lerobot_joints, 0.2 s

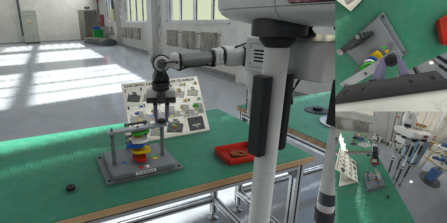R joints 48 103 -87 117 -77 86 99, 664 89 1006, 0 1 -100, -51 -86 -1, 30. Torso joints 682. Base. Camera -263 643 1383, 81 -51 -30, -54 -84 -2
{"j1.pos": 47.7, "j2.pos": 102.6, "j3.pos": -87.4, "j4.pos": 116.6, "j5.pos": -77.4, "j6.pos": 86.3, "j7.pos": 99.3, "grip.pos": 27, "t1.pos": 682.3, "forward.pos": 0.0, "left.pos": 0.0, "turn_left.pos": 0.0}

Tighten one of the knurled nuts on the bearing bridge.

{"j1.pos": 47.7, "j2.pos": 105.7, "j3.pos": -89.2, "j4.pos": 116.5, "j5.pos": -75.3, "j6.pos": 83.7, "j7.pos": 130.0, "grip.pos": 14, "t1.pos": 682.3, "forward.pos": -0.2, "left.pos": -0.1, "turn_left.pos": 0.0}
